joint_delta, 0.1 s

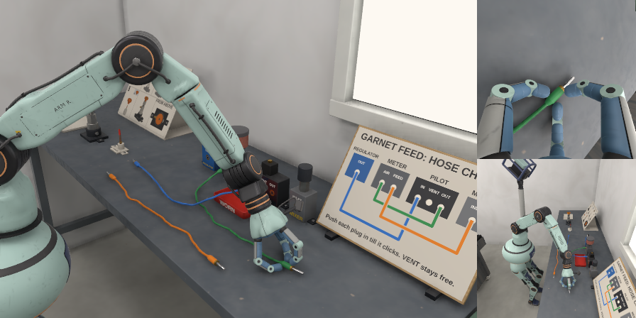R joints 27 47 95 109 -23 -7, 496 -385 858, 16 -55 -82, -73 -62 27, 26, tips 0 -20 132, 19 11 133, -18 12 132. Torso joints 291. Base. Camera -89 -1036 1533, 51 75 -42, 83 -56 0

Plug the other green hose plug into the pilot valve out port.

R499509495490496506491t500504501i496497500m503497501 B500500500
